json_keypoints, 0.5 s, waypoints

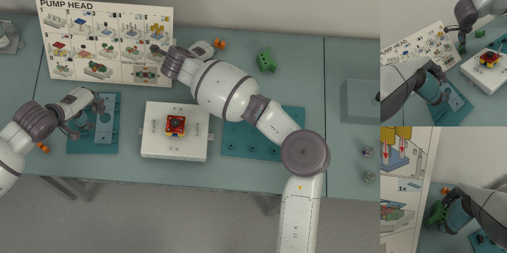R 929 41 50, 0 1 -100, 78 -63 0, 46, tips 22 25 153, 34 91 154, 9 91 155. L 682 338 155, -5 -20 -98, -97 24 0, 28, tips 22 -34 153, 34 -82 154, 9 -83 155. Base. Camera 250 21 1437, 32 2 -95, 8 -100 1
{"right": {"points": [929.2, 40.0, 170.0, 903.4, 61.2, 50.1, 954.7, 19.9, 49.8], "thumb": [21.5, 24.5, 153.2], "index": [33.8, 90.7, 154.4], "middle": [9.3, 90.9, 154.6]}, "left": {"points": [688.3, 361.3, 272.6, 658.7, 343.4, 155.1, 705.7, 331.8, 155.0], "thumb": [21.5, -33.5, 153.3], "index": [33.7, -82.0, 154.4], "middle": [8.7, -82.7, 154.7]}, "base": [0.0, 0.0, 0.000]}

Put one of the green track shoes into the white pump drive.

{"right": {"points": [919.3, 39.2, 195.1, 899.4, 54.5, 75.2, 938.9, 25.0, 75.0], "thumb": [22.4, 48.5, 148.0], "index": [32.6, 76.7, 151.5], "middle": [8.2, 76.9, 150.6]}, "left": {"points": [688.3, 361.1, 272.6, 658.8, 343.3, 155.2, 705.7, 331.7, 155.1], "thumb": [21.5, -33.3, 153.3], "index": [33.7, -82.1, 155.0], "middle": [8.7, -82.6, 154.7]}, "base": [-0.1, 0.1, 0.000]}
